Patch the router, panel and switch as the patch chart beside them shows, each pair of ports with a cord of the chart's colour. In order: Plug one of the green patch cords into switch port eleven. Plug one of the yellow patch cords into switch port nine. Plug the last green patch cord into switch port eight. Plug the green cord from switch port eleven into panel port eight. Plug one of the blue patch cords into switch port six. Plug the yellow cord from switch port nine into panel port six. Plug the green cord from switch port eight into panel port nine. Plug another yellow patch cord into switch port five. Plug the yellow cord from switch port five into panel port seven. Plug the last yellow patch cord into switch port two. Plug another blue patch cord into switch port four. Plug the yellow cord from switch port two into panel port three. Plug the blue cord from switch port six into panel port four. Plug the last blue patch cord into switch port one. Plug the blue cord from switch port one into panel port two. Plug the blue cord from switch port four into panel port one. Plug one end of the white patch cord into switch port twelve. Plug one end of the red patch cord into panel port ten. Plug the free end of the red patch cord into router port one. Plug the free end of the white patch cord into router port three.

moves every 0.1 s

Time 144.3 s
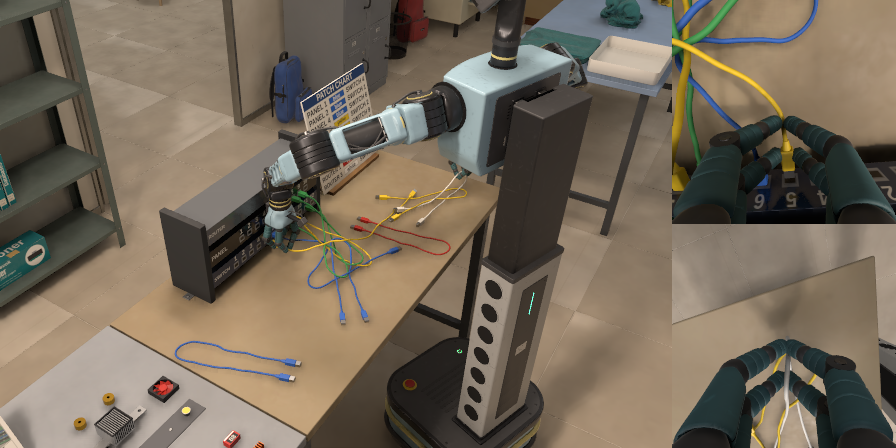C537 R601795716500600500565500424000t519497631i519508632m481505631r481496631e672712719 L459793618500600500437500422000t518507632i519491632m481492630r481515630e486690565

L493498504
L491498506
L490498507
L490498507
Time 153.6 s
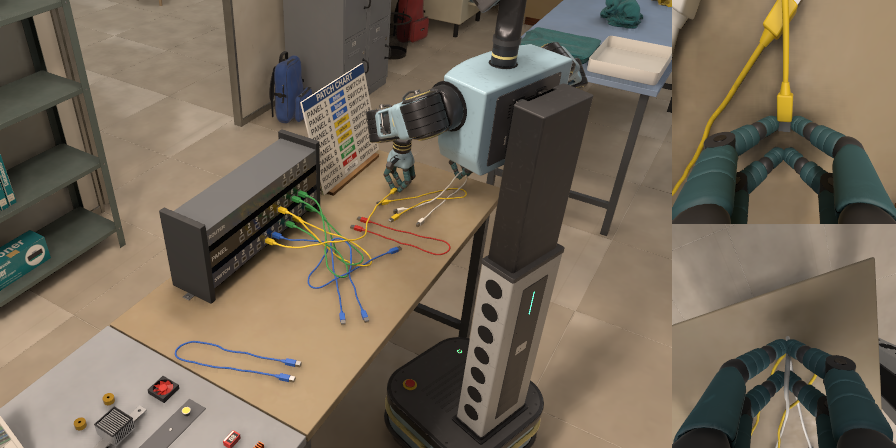C537 R601795717500600500565500424000t519497631i519508632m481505631r481496631e672712719 L550805715500600500416500554010t519513631i519488631m481493631r481507630e530716649

Lt500505500i500496500m500495500r500505500
Lt500516500i500484500m500482500r500518500
Lt500513500i500486500m500482500r500518500
Lt500508500i500489500m500485500r500515500
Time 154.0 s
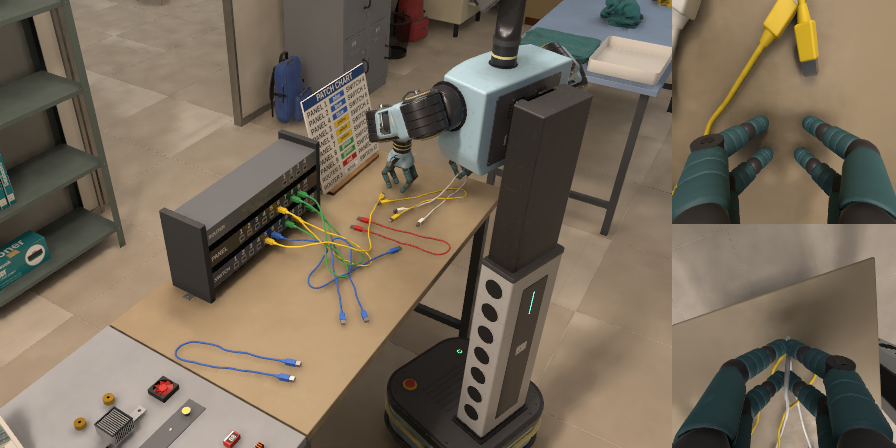C537 R601795717500600500565500424000t519497631i519508632m481505631r481496631e672712719 L550805715500600500416500554032t519525631i519477631m481481631r481519631e529716649

Lr500508500
hold
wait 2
L500498498
L499490497
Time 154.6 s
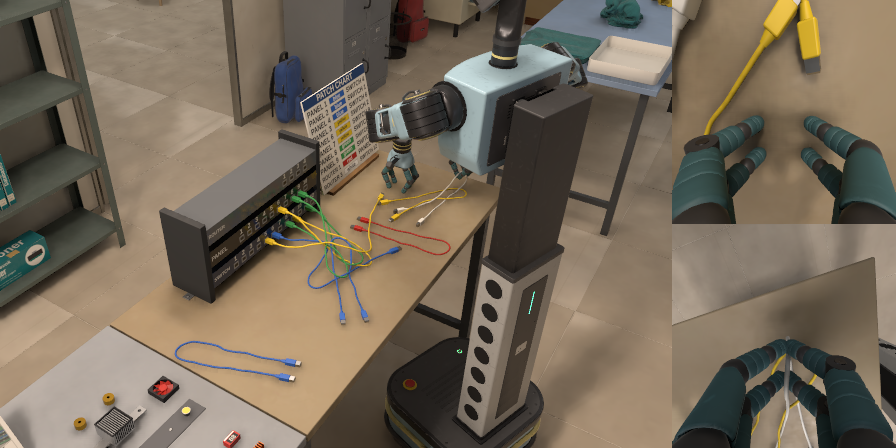C537 R601795717500600500565500424000t519497631i519508632m481505631r481496631e672712719 L550805715500600500416500554038t519527631i519473631m481473631r481526631e529716649

L497483494e480490499
L490480484e465488492
L483484473e456489485
L481489469
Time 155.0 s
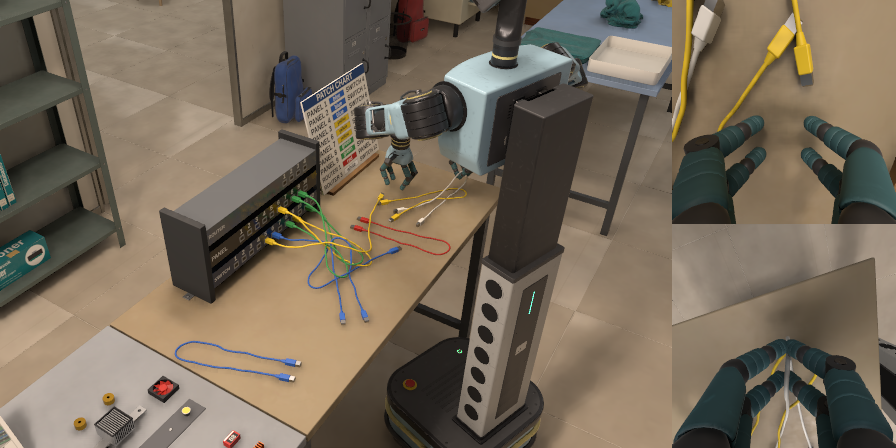C537 R601795717500600500565500424000t519497631i519508632m481505631r481496631e672712719 L547800711499600500416499554038t519527631i519473631m481473631r481526631e519712647

L484494473
L490497483
L496499491
hold
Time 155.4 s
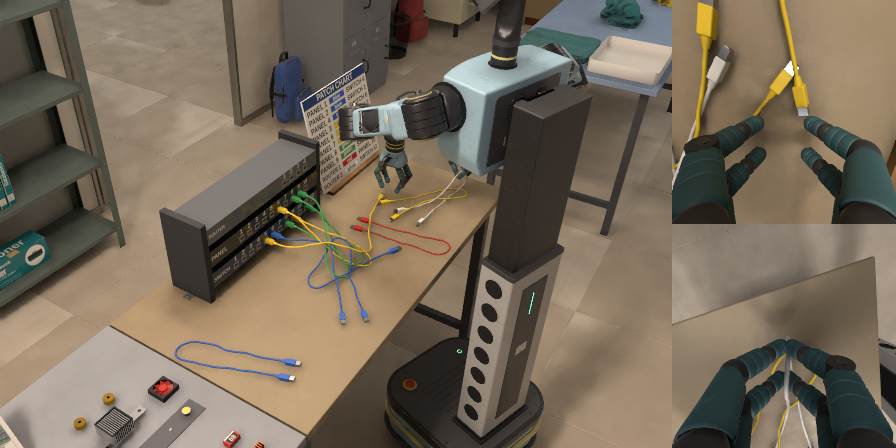C537 R601795716500600500565500424000t519497631i519508632m481505631r481496631e672712719 L543798704500600500416499554038t519527631i519473631m481473631r481526631e510711642

hold
hold
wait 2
L499499498
L499499497
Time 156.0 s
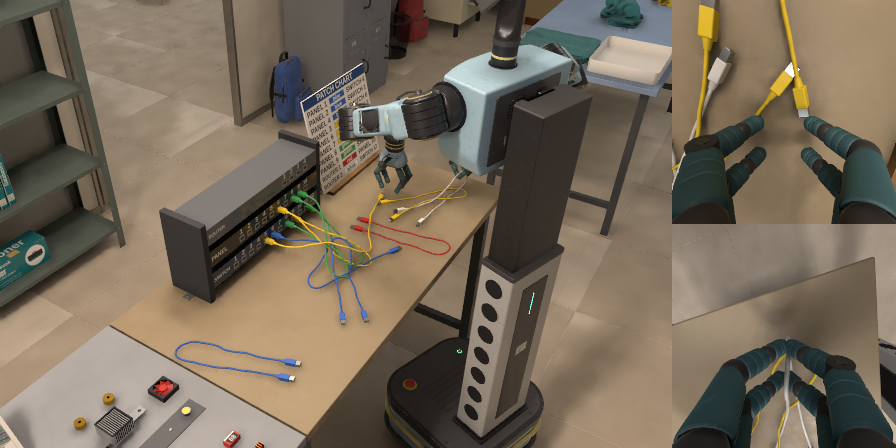C537 R601795717500600500565500424000t519497631i519508632m481505631r481496631e672712719 L543798704500600500416500554038t519527631i519473631m481473631r481526631e510711642

hold
hold
hold
hold
L493500491t500498500i500505500m500505500r500496500
